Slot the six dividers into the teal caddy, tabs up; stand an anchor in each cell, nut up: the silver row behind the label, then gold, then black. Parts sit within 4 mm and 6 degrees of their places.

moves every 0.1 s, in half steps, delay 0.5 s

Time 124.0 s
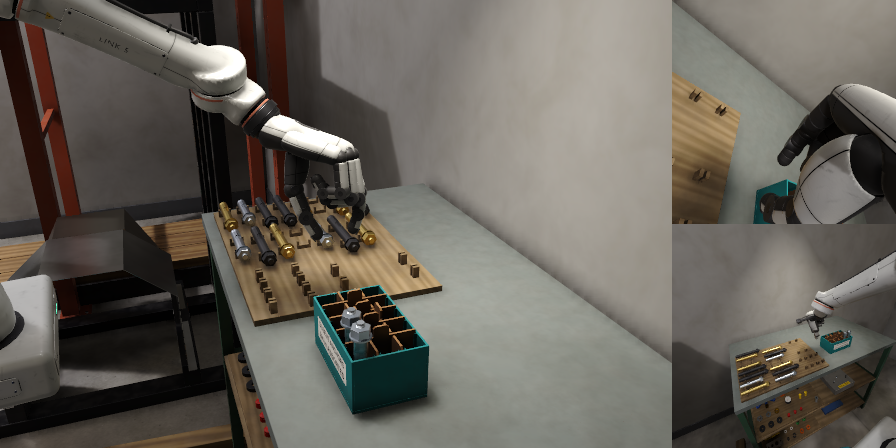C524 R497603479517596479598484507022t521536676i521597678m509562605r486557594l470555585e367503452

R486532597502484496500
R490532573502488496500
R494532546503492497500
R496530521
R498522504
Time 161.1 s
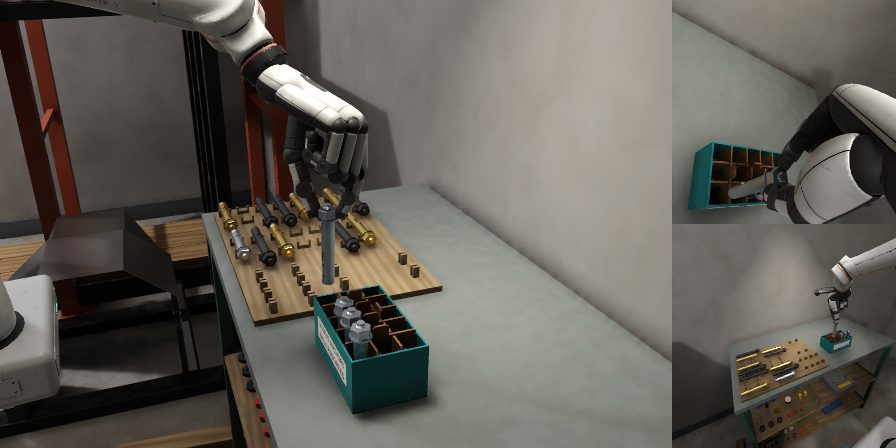C524 R496581441497598480598499479007t522548676i522587678m509564589r486561579l469559572e364502447

hold
Rt500513496i502485496
hold
hold
hold
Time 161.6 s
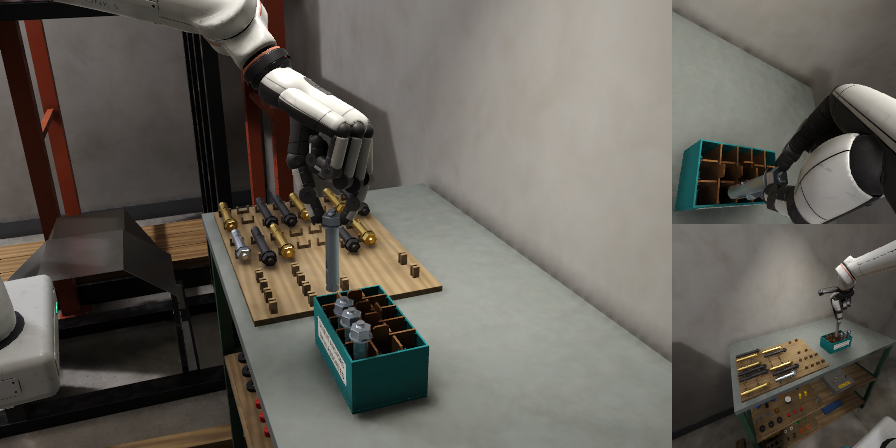C524 R497582439497598479598499479007t522548676i522587678m509564589r486561579l469559572e364502447

R499500493503502497500
R500502487506502495500
R499504486506500495500
R500506487505500493500
R499516493
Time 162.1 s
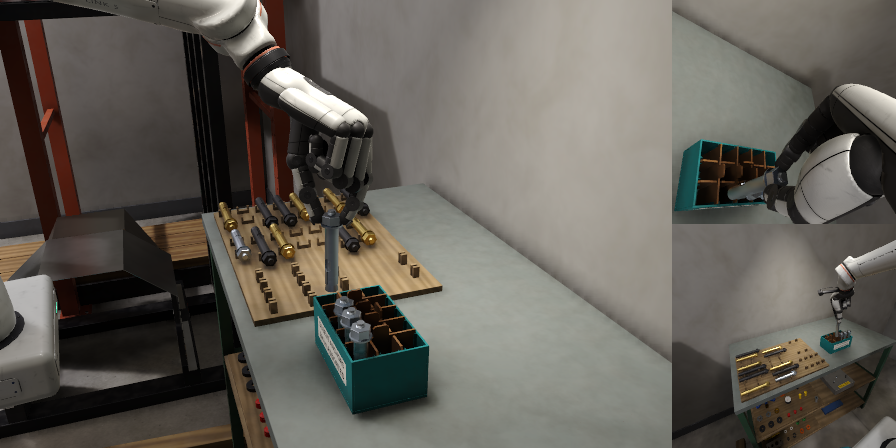C524 R497582439497598479598499479007t521547676i522587678m509564589r486561579l469559572e364502447

R497528497
R497544500500500500500
R500554500
R500560500
R497562500
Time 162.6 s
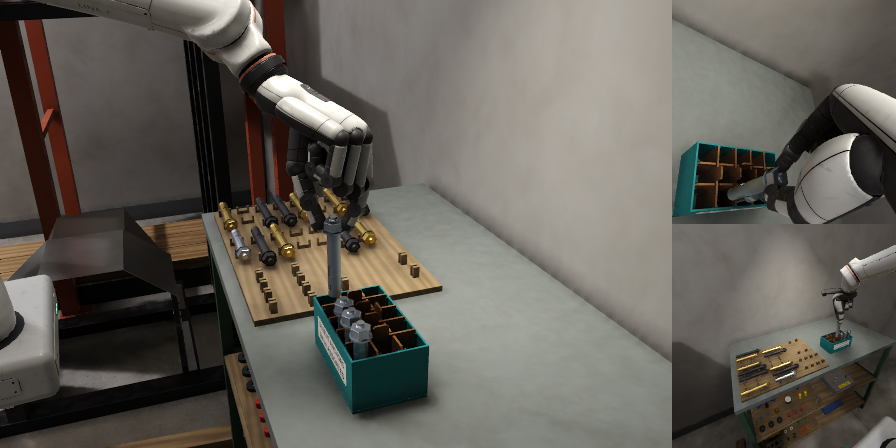C524 R498584436501599484598495479007t521547676i522587678m509564589r486561579l469559572e362502447

R497554500
R497546500
R497534500
R497522500
R497512500
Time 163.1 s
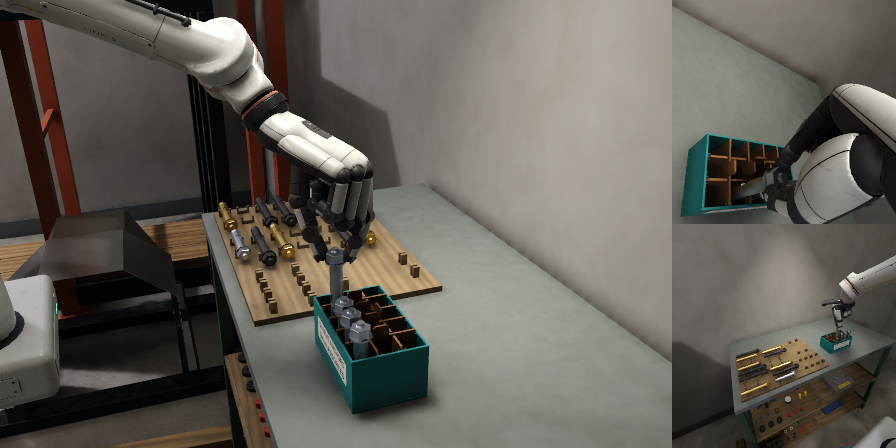C524 R498598436501599484598496479007t521547676i522587678m509564589r486561579l469559572e367503447

R497508500
R499504498
hold
hold
R497502500
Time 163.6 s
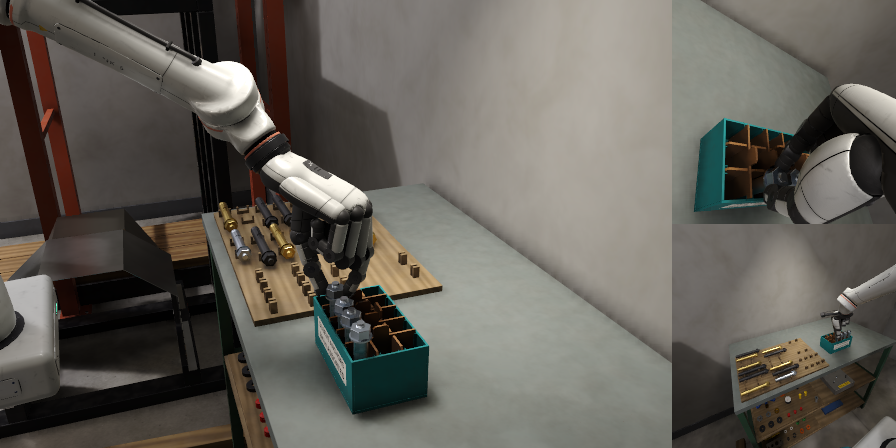C524 R498609436501599484598495479007t521547676i522587678m509564589r486561579l469559572e370503447

Rt501510497i502489496
Rt500503499i500496499
Rt500499500i500501500
Rt500499500i500501500
Rt500498500i500502500
Rt500498500i499502500
Rt500494500i499505500m500499502r500499502l500499502
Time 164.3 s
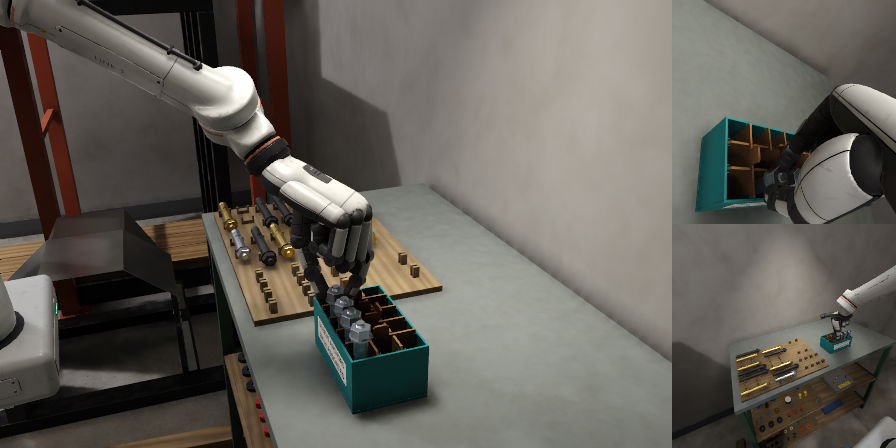C524 R498610436501599484598495479008t521547676i522588678m510564589r486561579l469559572e370503447

Rt500492500i499507500m500501505
Ri500506500m500500507r500497509l500499506
Ri500503500m500496508r500498506l502496506
Rm499498509l501498507
Rm499500507r500498504l501499506
Rm499502505r500498504
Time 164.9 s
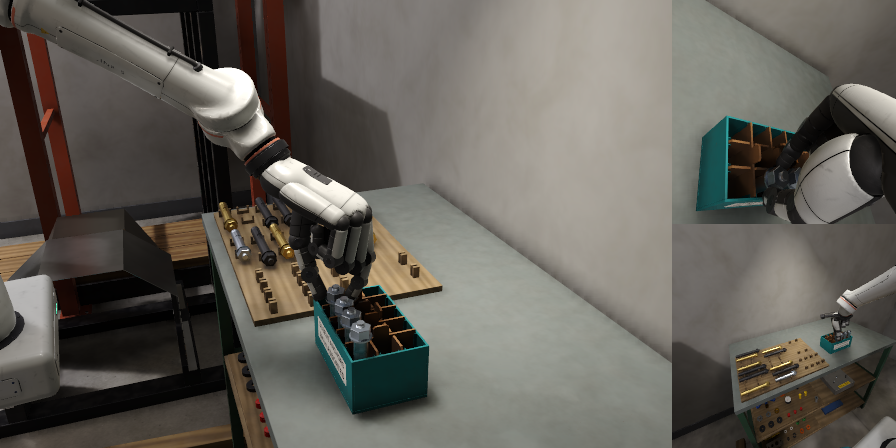C524 R498610436501599484598495479015t521541676i521593678m510563590r486560580l469558573e371503447

Rm500500503r500499504
R500500500m500500502r500500503l501500501
Rr500501502
Rr500501502
hold
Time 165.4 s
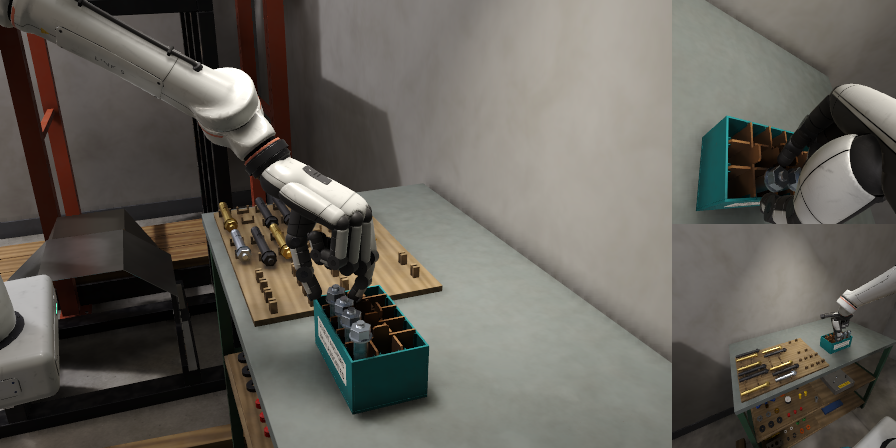C524 R498610436501599484598495479021t521537676i521597678m509562603r486556589l469555583e370503447

Rm500500501
hold
hold
R500500500
hold
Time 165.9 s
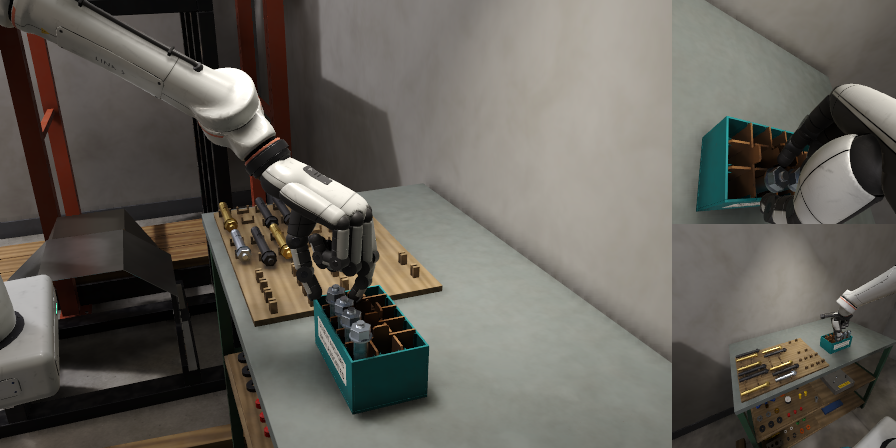C524 R498610436501599484598495479021t521537676i521596678m509561605r486557594l470555584e371503447

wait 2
R499484498
R497468500
R495452507
R490450516500498500500
R480462532499494498500
R466482551497492497500
R453494572495488497500
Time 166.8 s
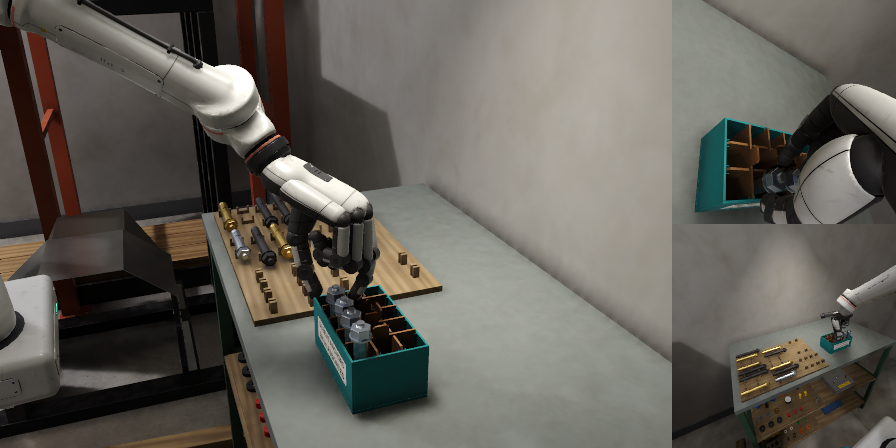C524 R498607436501599484598495479022t521537676i521597678m509561605r486557594l470555584e369503447

R444502589493484495500
R439510596492482493500
R436520599492482493500
R437528597493482495500
R436532599495480497500
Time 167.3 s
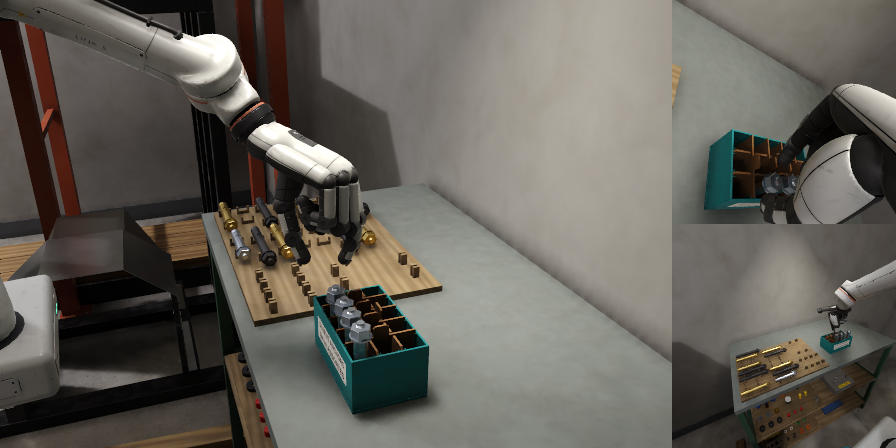C524 R491599448505598481599492485022t521537676i521597678m509561605r486557594l470555584e359502447

R437534597495480497500
R439534593493482495500
R439534593495482497500
R438534594495482497500
R439534593493482498500
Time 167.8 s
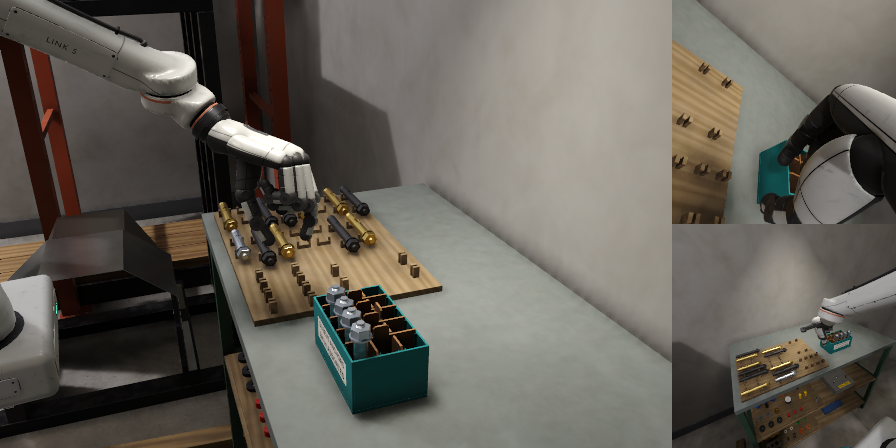C524 R475604474516595475599484503022t521537676i521597678m509561605r486557594l470555584e348502445

R444534589493482498500
R454536571496484498500
R468536549499490498500
R482534525500494500500
R492530509
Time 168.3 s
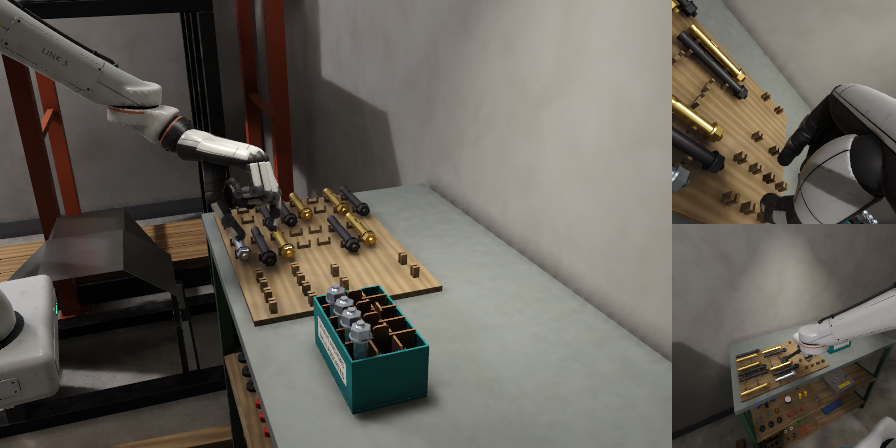C524 R459612500527592471595478521022t521537676i521597678m509561605r486557594l470555584e351502445

R497516500
hold
R500500497
hold
Rt501502500i500496500
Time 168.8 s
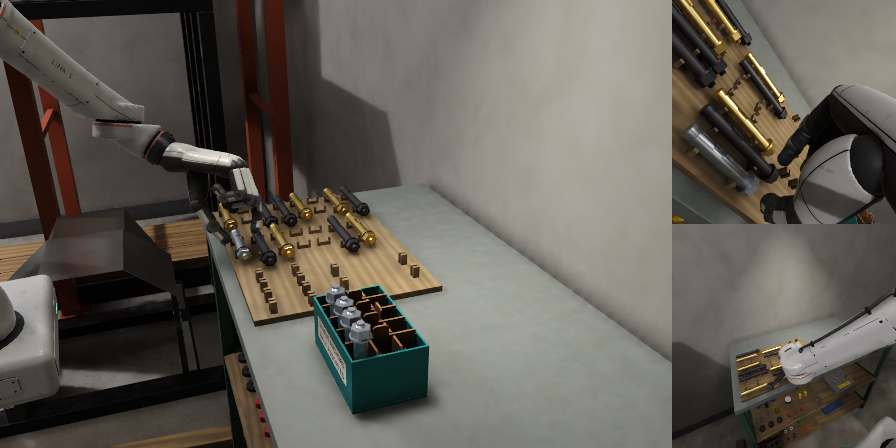C524 R451621512532590471593477530022t521537676i521597678m509561605r486557594l470555584e357502453

R502504499
R502510499t501507499i501492498m500500497r500501497l500500498
R502514499t500501500i500498499m500501500r500501500l500500501
R500514497498498501500t500504499i500494499m500500499r500500499l500500499
R500514497t499499501i499502501m500500502r500500502l500500501
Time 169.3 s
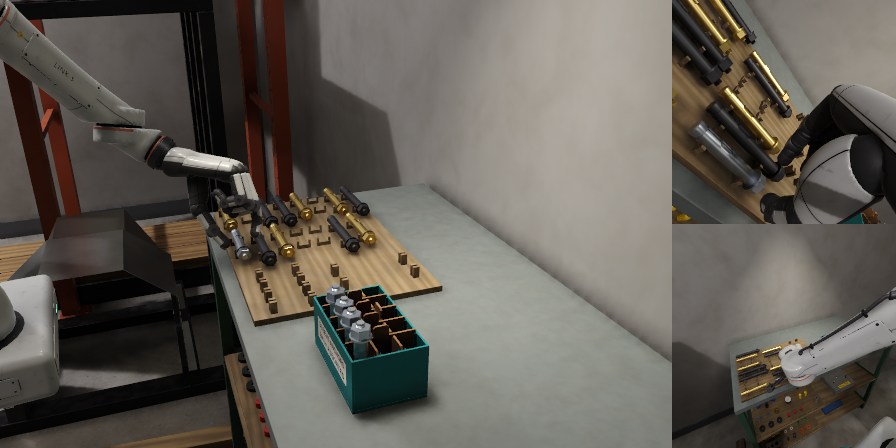C524 R451622512532590471593477530021t521537676i521597678m509561605r486557594l470555584e357502453

R500516497t500503500i500498500m499500500r500500499l501500500
R500518497t500498501i500503501m500500501r500500501l501500501
R500518497
R499516498i499502500m500500501
R499514498t500503500i500497500
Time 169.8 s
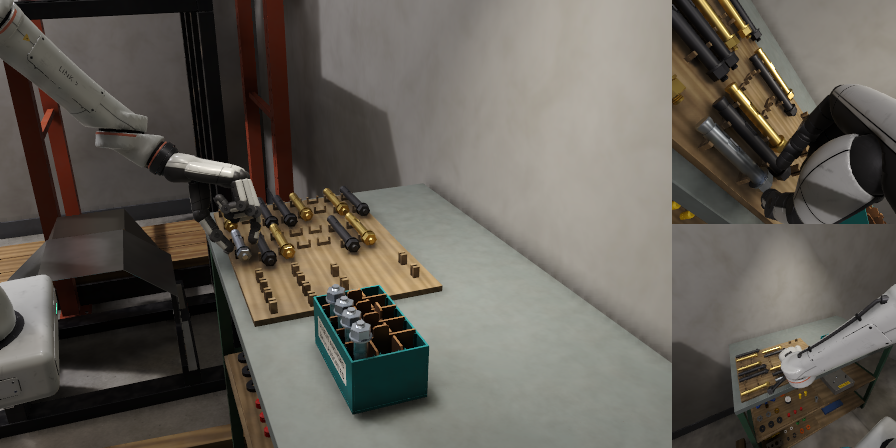C524 R452626512531590471593478531013t522542676i522590677m509562604r486557593l469555584e359502455

R502508499i500498499
R504502499t500507499i500494499m500500497r500500498l500500498
R507498499t501511497i501490497m500499495r500500496l501500496
R506498501t501514496i502487497r500500496
Rm500500495r500500496l501501496
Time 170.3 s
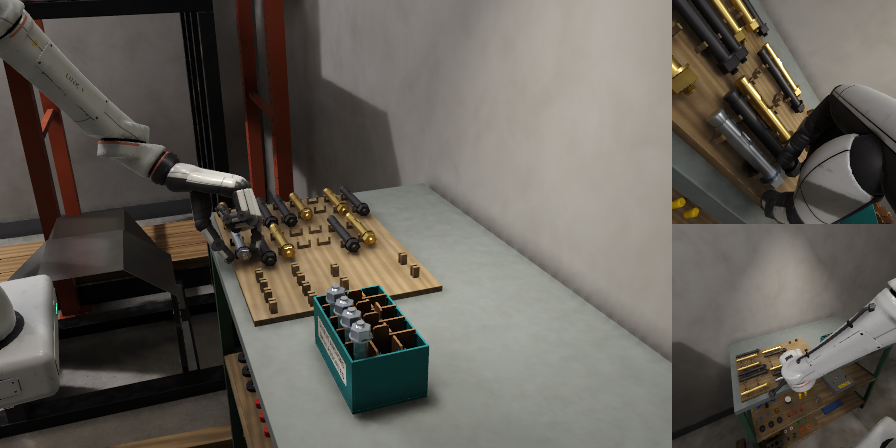C524 R452630512531590471593478531014t521541677i522591678m509562605r486557594l470555585e361503459

R503498500t501515496m500500495r500500496l501501496
Ri501491497m500500496r500500496
Rm500500496r500501496l500501497
Rm500500496r500501496l500501497
hold
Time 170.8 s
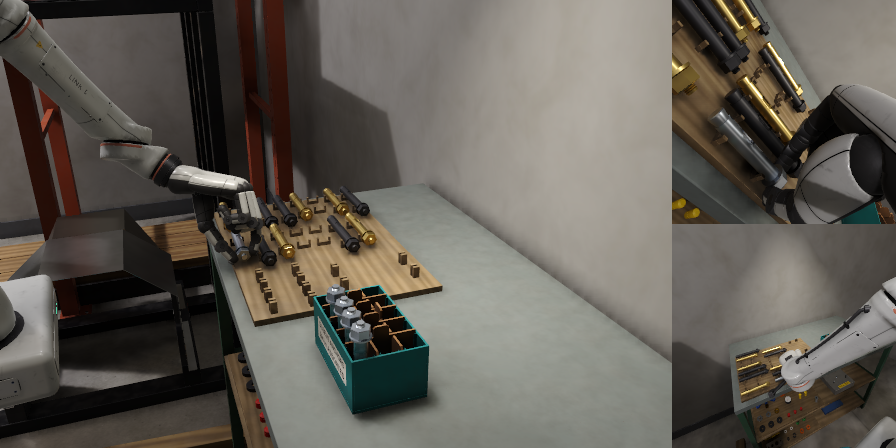C524 R453631513531590471593478531008t522544676i523585677m509561600r486557589l470556580e362503459

Rm500501496r499501497l500501497
hold
Rm500501497r499502498l500501498
R502496499502500499500m500502498r500502498l500501499
R503486497509500505500
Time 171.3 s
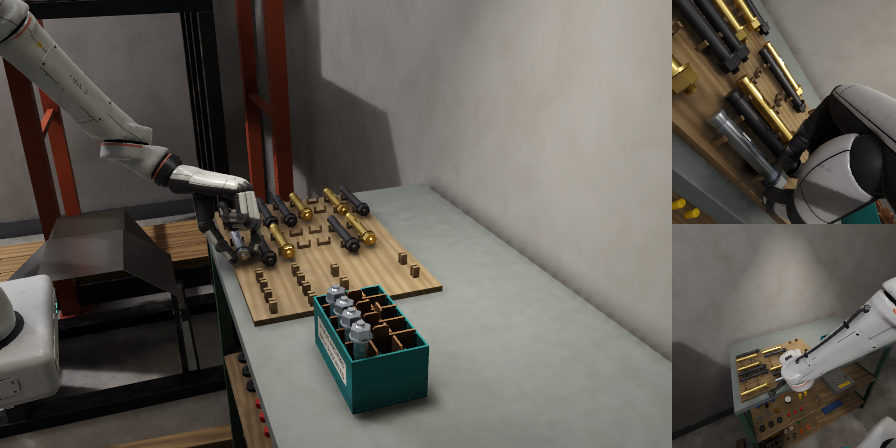C524 R453631513531590471593478531008t522544677i522584677m509561593r487558583l470557575e362503459

R505474496520498515500
R505464493526496520500
R505460496529496520500
R504464499528496519500
R503470500524498517500
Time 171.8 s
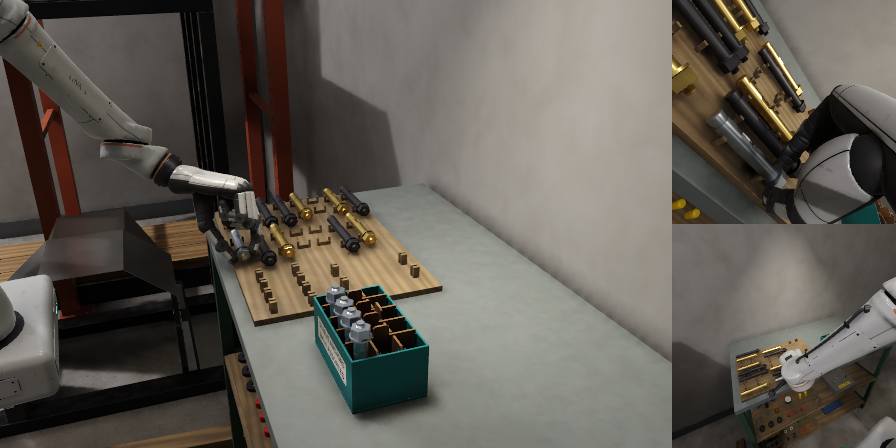C524 R453630513530592473593479530008t521545676i522585677m509564589r486560580l469559572e361503458

R501474502521498514500
R501476502517498512500
R501480502515498509500
R503482503515498509500
R501484502513500510500
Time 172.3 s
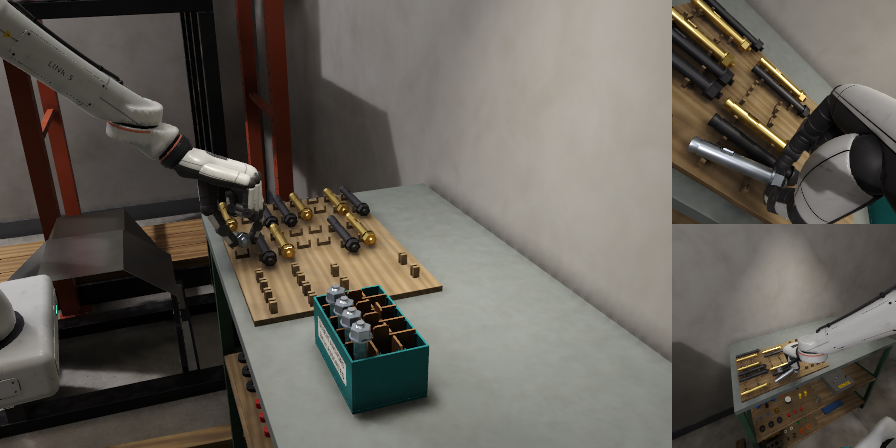C524 R453622514513599497595489529008t521546676i522586677m509564589r486560580l469559572e352502446

R499478508513500510500
R494468521514498511500
R489460534513498510500
R485462551
R478464559504500502500
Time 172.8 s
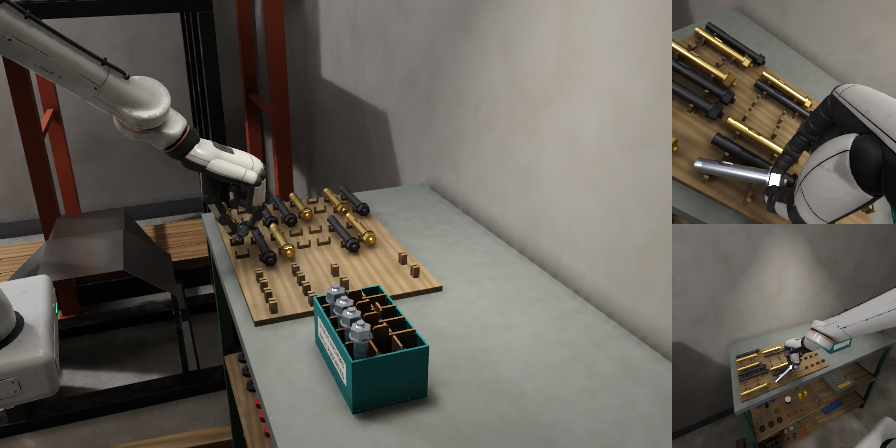C524 R453617515503599511595494530008t521546676i522586677m509564589r486560580l469559572e349502444

R481468549t503513496r499501499
R488464533
R496452514
R507442492
R519440466500500500500
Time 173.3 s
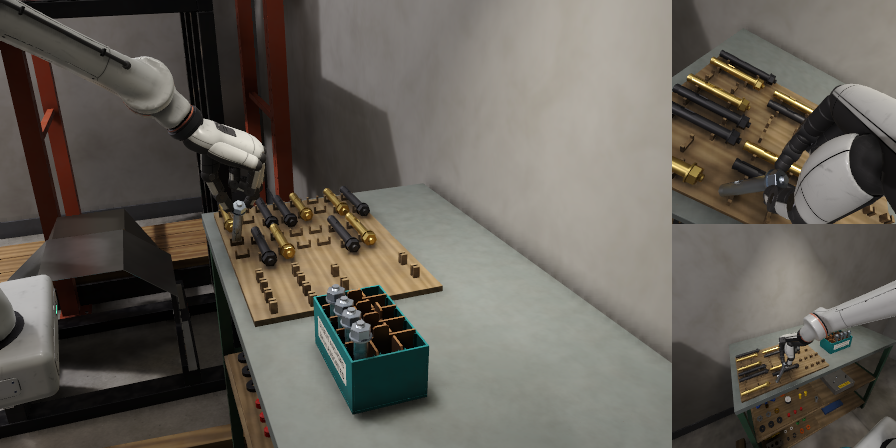C524 R449608527496598520595497531008t521546676i522586677m509564589r486560580l469559572e348502443

R531446449497504500500
R543456432493510501500
R551470423486516501500
R556478416482520500500
R557482415480522498500
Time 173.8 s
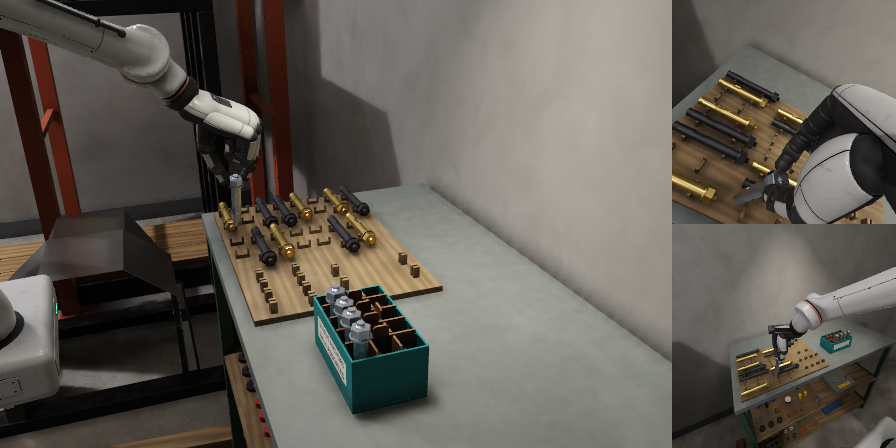C524 R450596528497598520595497531008t522547676i522587677m509564589r485561579l469559572e345502440

R557484412480524498500
R559484411479524499500t501511497i502488497
R557484412477524498500
R560484412477524498500
R559484414477524498500t501513497i502487496
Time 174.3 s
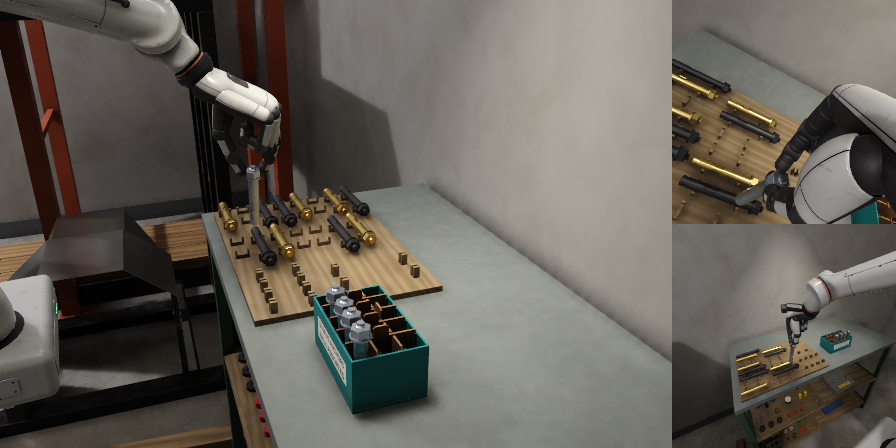C524 R463588507499600509599500516008t522547676i522587677m509564589r485561579l469559572e344502442

R557486412477524498500
R555486409480522498500
R552490409483516498500
R547494408487512497500
R538496410490508498500
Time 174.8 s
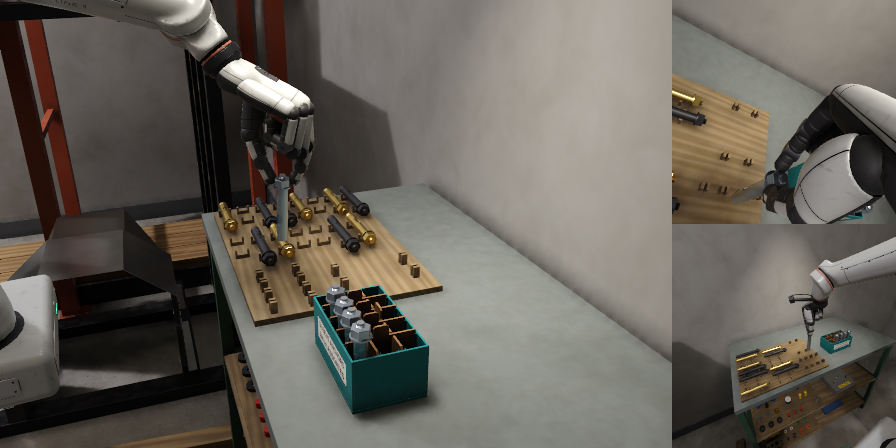C524 R479583482499600492600500493008t522547676i522586678m509564589r485561579l469559572e352502447

R528498420
R521500440
R512500457
R507498474
R503498487
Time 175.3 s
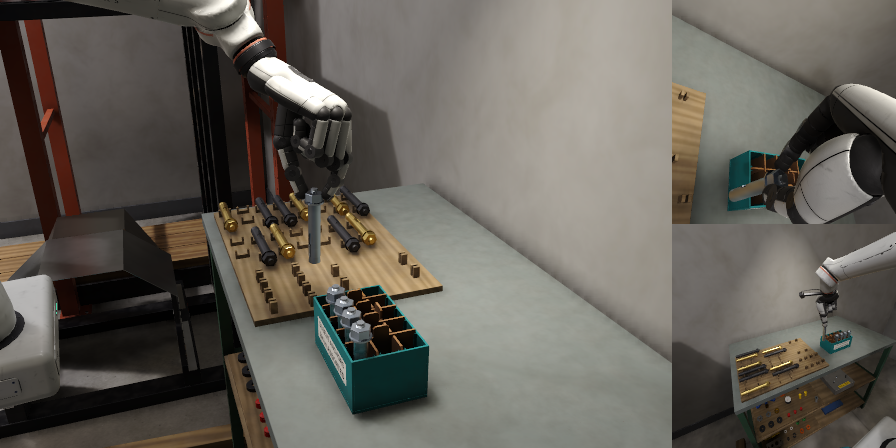C524 R492581457497598481598499479007t522547676i522587678m509564589r485561579l469559572e362502449

R499498496
hold
R497498500499500498500
hold
hold
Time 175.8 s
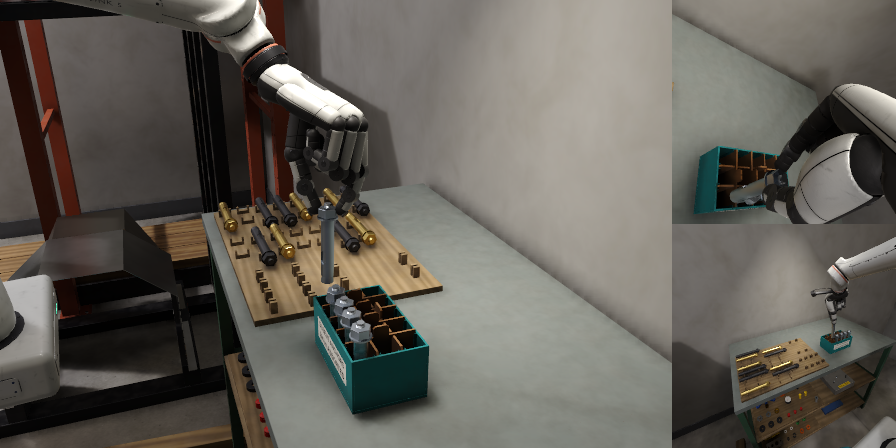C524 R496582447498598479598498479007t522547676i522587678m509564589r485561579l469559572e363502448

hold
hold
Rt500513496i502486495
hold
hold
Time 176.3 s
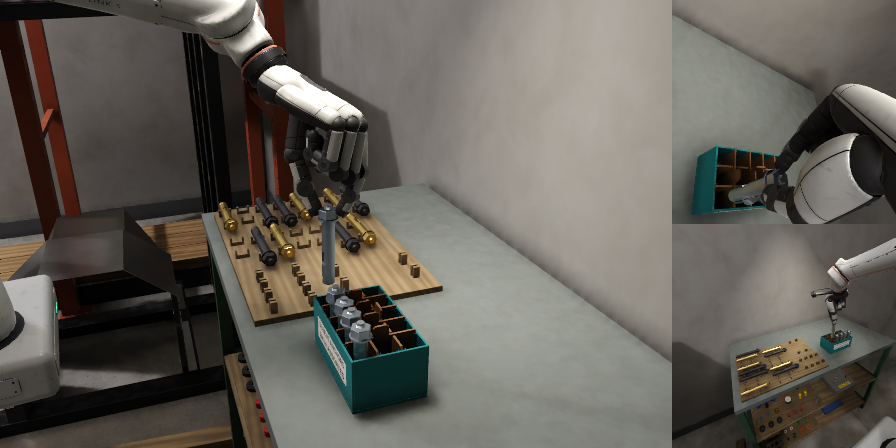C524 R496582447498598479598497479007t522547676i522587678m509564589r485561579l469559572e363502448

R498500494504500499500
R497502490507500497500
R496504488509500495500
R495506491509500495500
R495520494
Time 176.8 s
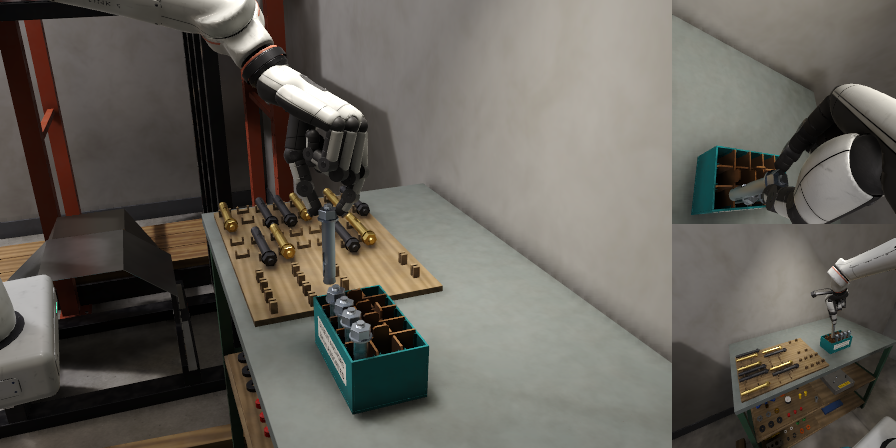C524 R496582447498598479598497479008t522546676i522586677m509564589r485561579l469559572e363502448

R497536497
R500556500
R498568501502500499500
R497572500
R499566498
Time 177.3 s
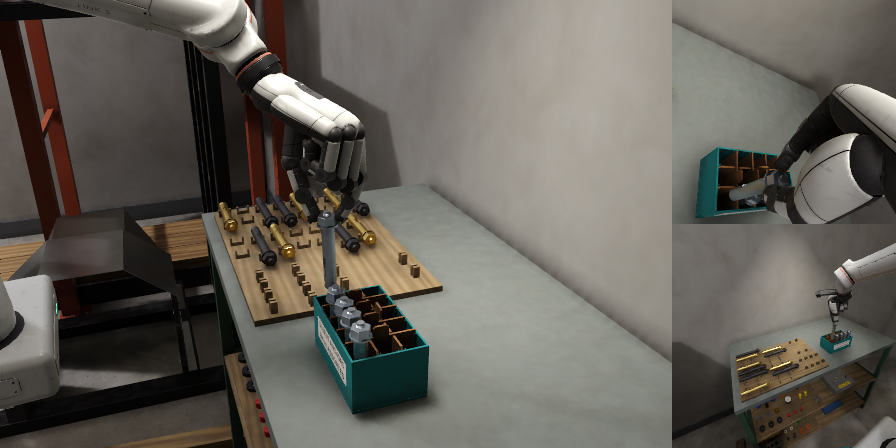C524 R495585445501599485598496479008t522546676i522586677m509564589r485561579l469559572e361502447

R497552500
R497532500
R497520500
R497514500
hold
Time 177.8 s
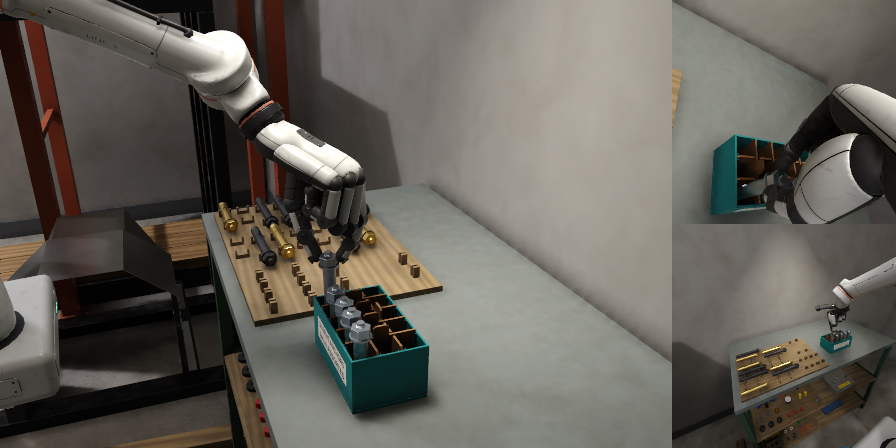C524 R496603445501599486598496479008t522546676i522586677m509564589r485561579l469559572e366503448

R497502500
hold
hold
Rt501507498i501493498
Rt501500500i500499500
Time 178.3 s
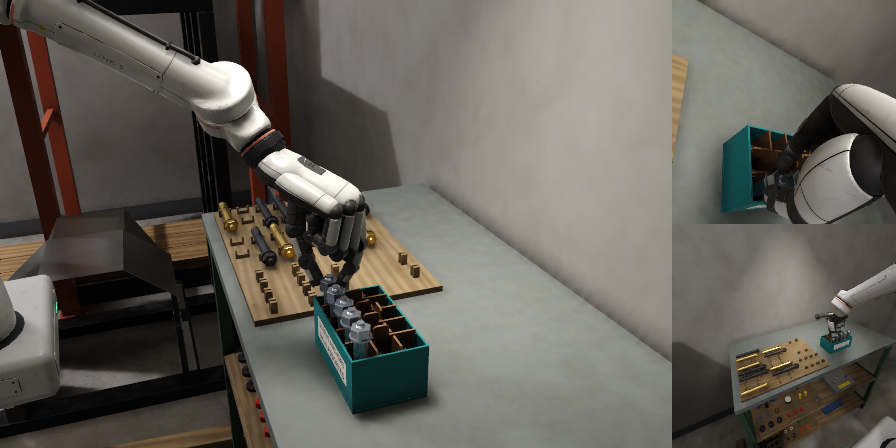C524 R496609445502599486598495479008t522546676i522586677m509564589r485561579l469559572e368503448

Rt500499500i500501500
Rt500499500i500502500
R499502498t500498500i500502500
Rt500497500i500502500
Rt500493500i500507500m500498506r500500504l501498504
Rt500493500i499507500m500499506r500498505l500498504
Rm499498511r500497510l501497508
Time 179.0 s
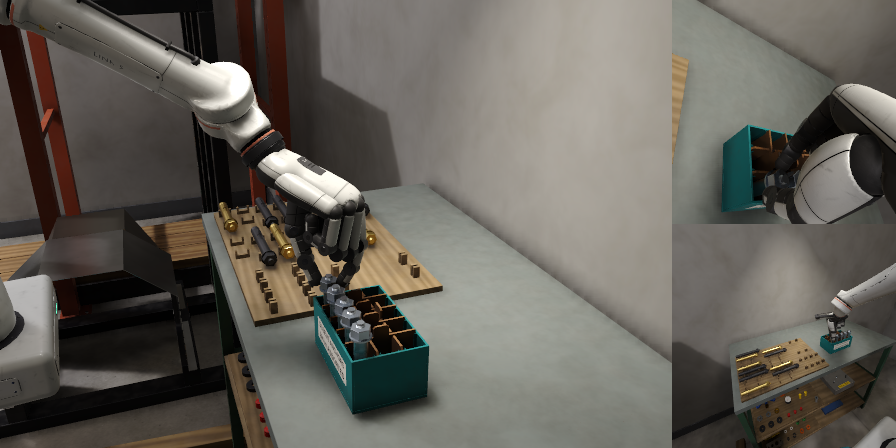C524 R496609445502599486598495479010t522545676i522588677m509564589r485561579l469559572e368503448

Rm499500506l500499505
Rm500501505r500500505l501500504
Rm500500503r500500503l501500502
Rm500500503r500500503l501500502
Rm500500503l500500502
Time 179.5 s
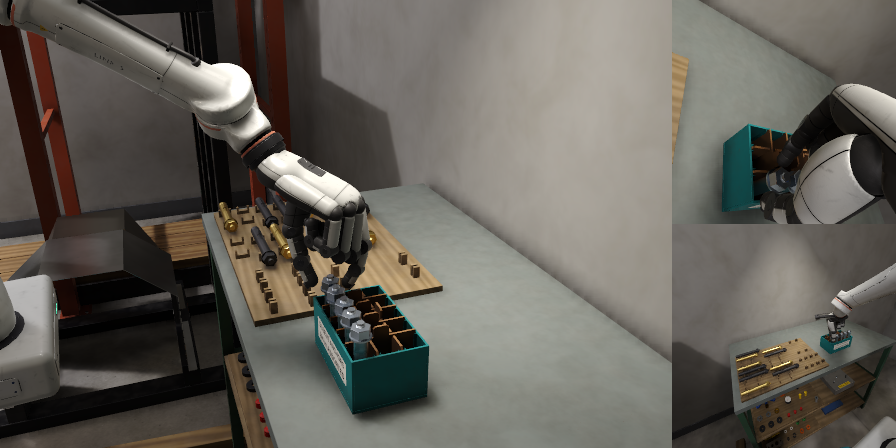C524 R496610445502599486598495479021t521537676i522596677m509562596r486558586l469557577e369503448

Rm500500503r500500502l500500502
R497490500m500500503
R497474500l501499501
R499458506
R500448513
R500454531500498500500
R501472556502494499500
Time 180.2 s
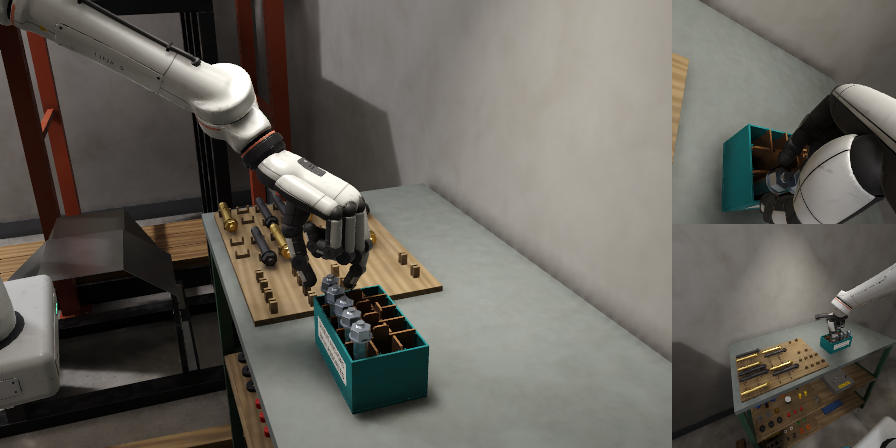C524 R496610445501599486598496479022t521536676i521597678m509562604r486558593l469556584e368503448

R503492580503490497500
R501508600503486497500
R501514612505486496500
R501516615506486495500
R501520618506484495500
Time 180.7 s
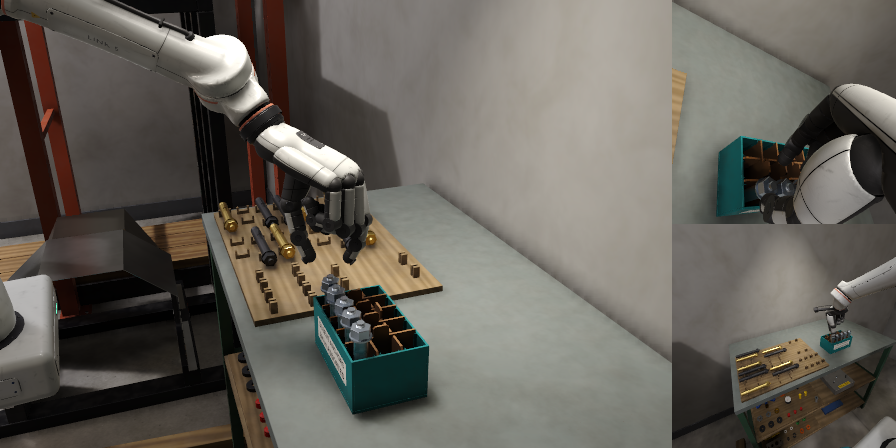C524 R496599450502599486598495480022t521536676i521597678m509562605r486557594l470555584e364502448

R502520617506484495500
R502520617508484494500
R502520614508484494500
R502520614506484495500
R502520614506484495500
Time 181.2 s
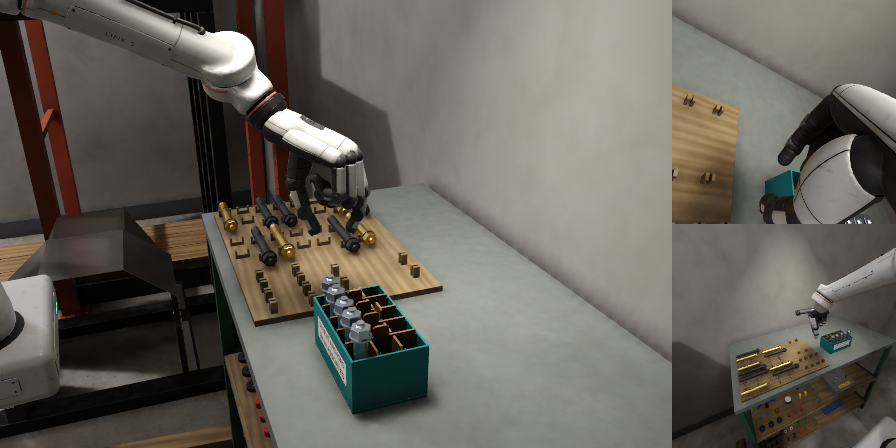C524 R497602479507599489599492492022t521536676i521597678m509562605r486557594l470555584e369503453

R501520615508484494500
R501520615508482494500
R502520614508484494500
R502518614508484494500
R502518614505484493500
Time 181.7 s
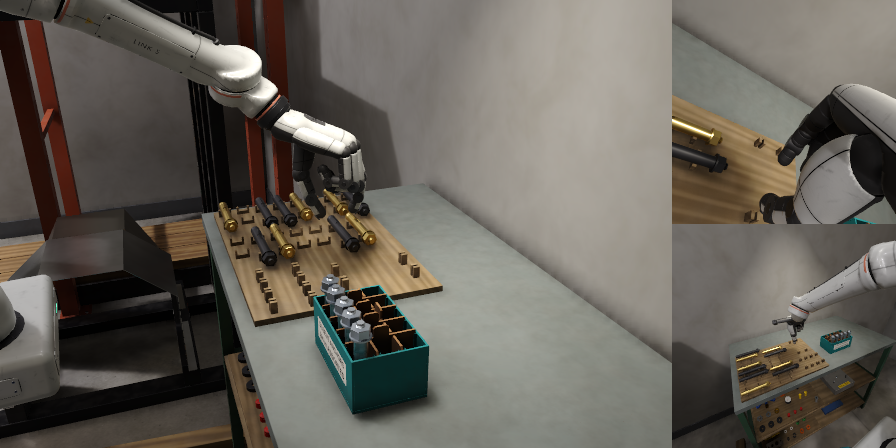C524 R498607512513599494599487506022t521536676i521597678m509562605r486557594l470555584e377506462

R503518611505484493500
R504520600508486494500
R503524577506488495500
R502526547505492496500
R501524520
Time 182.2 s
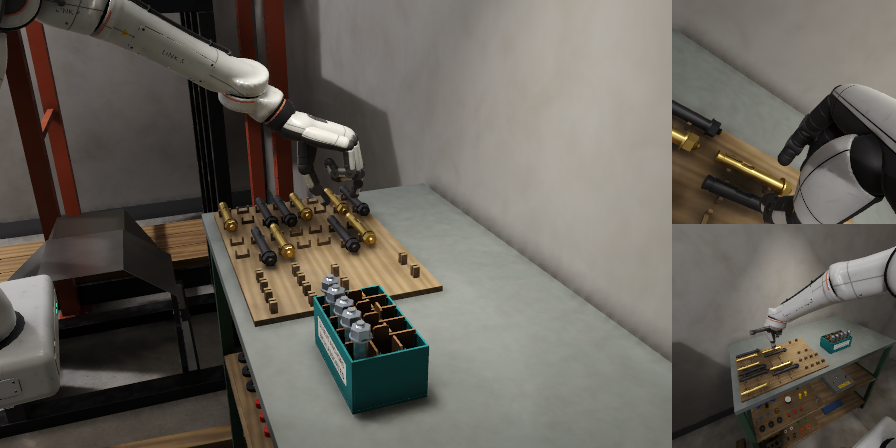C524 R500613545518598501596482521022t521536676i521597678m509562605r486557594l470555584e386513474

R503518503
hold
hold
hold
R499498496
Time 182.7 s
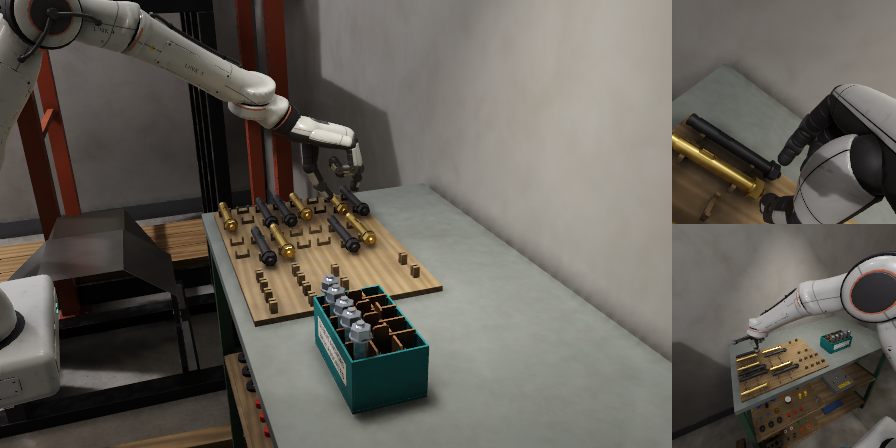C524 R500620567521598506593478530022t521536676i521597678m509562605r486557594l470555584e391520484

R499502496t500504500i500497500
R498508494
R498514494503498500500
R498516494i500499500
R499516496t500505499i500495499m500500498r500500498l500500498
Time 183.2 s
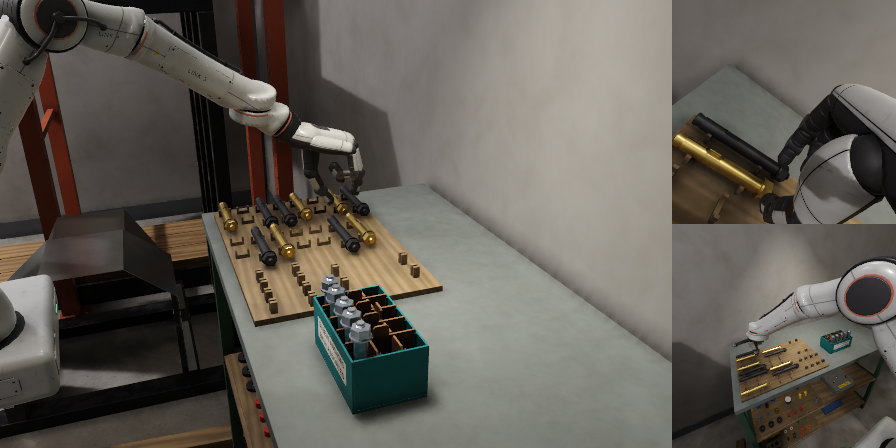C524 R501622567522597507593477530022t521536676i521597678m509562605r486557594l470555584e392520484

R497518497t500499500i500501500m500500501r500499500l500500501
R497518497t500504499i500496499m500500499r500500499l501500500
R499516498t500498501i500501501m500500501r500500501l501500501
R499512498t500502501i500498501
R502504499t500502501i500498501
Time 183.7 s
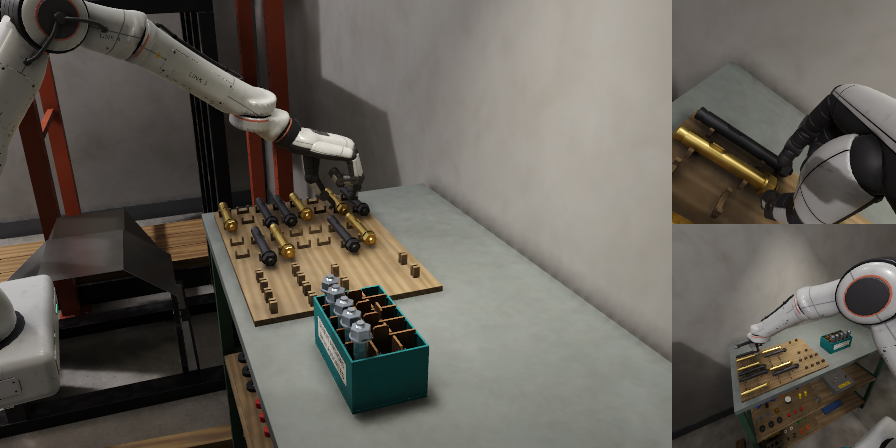C524 R501625566522597508592477530017t521540676i522595678m509562605r486557594l470555584e393521484

Rt500505500i500495500
R504498499i500494500
Rt500504499i500496499r500500499
Rt501509497i501492497m500500497r500501496l500501497
Rt501514496i501489496m500499495r500500496l501500496
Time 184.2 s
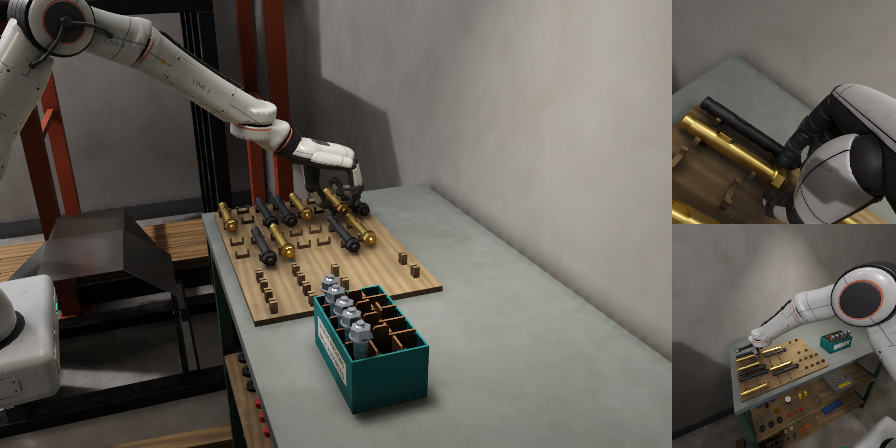C524 R501630566522597508592477530014t521542677i522593678m509561605r486557594l470555584e394522486

Rm500500495r500500496l501501496
Rm500500495r500500496l501501496
Rm500500495r500500496
Rm500500496r500501496l500501497
Rm500500496r500501496l500501497
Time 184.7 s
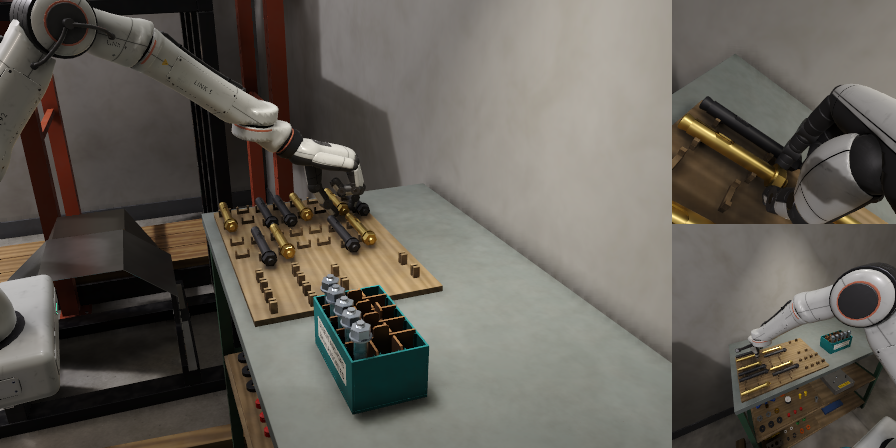C524 R501630567522597508593477530007t522546676i522587677m509562603r486558591l470556583e394522486

Rm500500496r500501496l500501497
Rm500500496r500501496l500501497
R499494496m500501496l500501497
R499492496r499502498
Rm499502498r499502498l500501499
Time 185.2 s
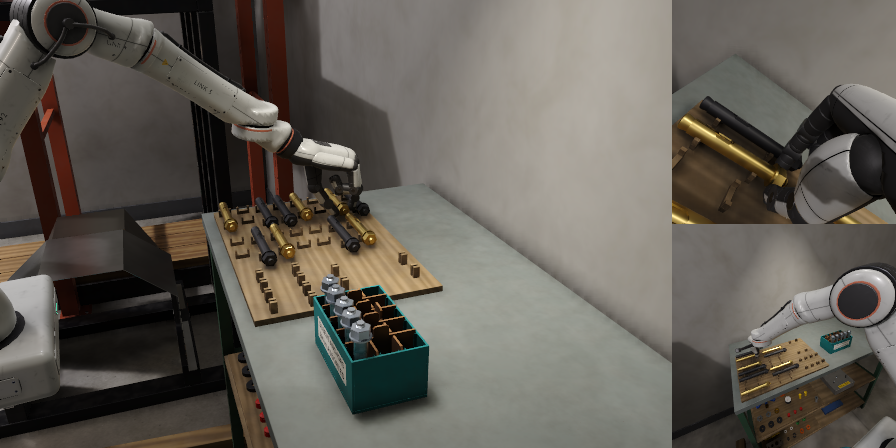C524 R501630567522597508593477530007t522547676i522587677m510562596r486558585l470557577e394522486

R500498497
hold
R500496497
R502482499501500504500t502513496i502489497r500501499
R502470499502500509500t502514496
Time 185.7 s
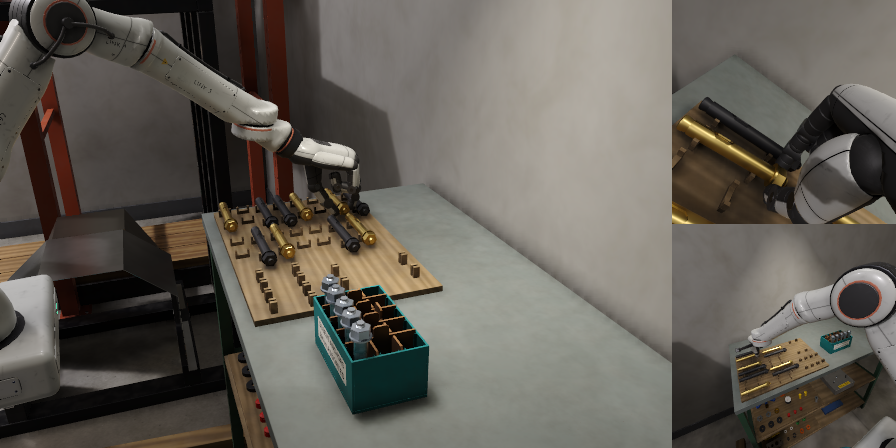C524 R501629566522597508592477530007t521547676i522587677m510563590r486560580l469559573e394522486

R503458500504500512500i502488497
R503454503507500515500t501513496
R502446506507498518500
R500440513506498521500
R496430527508498522500
